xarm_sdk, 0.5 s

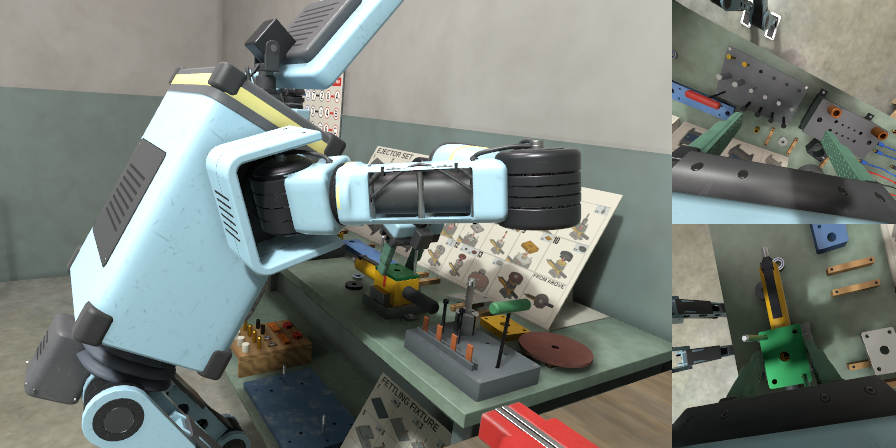R 364 -135 90, 1 37 -93, 100 0 1, 57. L 345 386 256, 0 0 -100, -21 98 0, 110. Base. Camera -225 -911 407, 48 84 -24, 88 -48 7
right.set_servo_cartesian([363.6, -135.1, 90.2, 179.6, -21.8, 90.1])
right.set_gripper_position(443)
left.set_servo_cartesian([344.9, 385.6, 255.6, 179.9, 0.0, -167.7])
left.set_gripper_position(850)
base.move(0.0, 0.0, 0.0)

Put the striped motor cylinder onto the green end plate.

right.set_servo_cartesian([363.7, -134.1, 103.1, 179.6, -21.8, 90.1])
right.set_gripper_position(528)
left.set_servo_cartesian([351.3, 394.8, 249.5, 179.9, 0.0, -164.7])
base.move(-0.1, 0.2, 0.0)
